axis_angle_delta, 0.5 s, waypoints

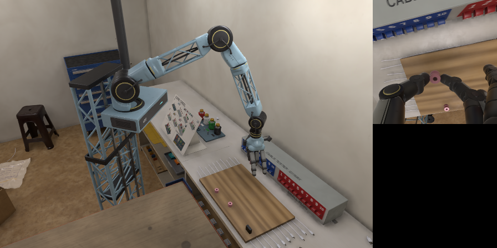R 691 212 157, 0 1 -100, 51 -86 -1, 19, tips 0 -22 176, 30 106 171, 0 20 178, -30 106 171. Base. Camera 759 -1016 1156, -30 79 -53, 94 34 -2

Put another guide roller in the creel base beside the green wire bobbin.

position: -12.8 13.2 0.1; rotation: -0.05 0.99 0.14 0.4; gripper: 0.5; thumb: 0.0 0.4 -0.1; index: 0.0 0.0 0.0; middle: 0.0 -0.6 -0.2; ring: 0.0 0.0 0.0
base: 0.0 0.0 0.0
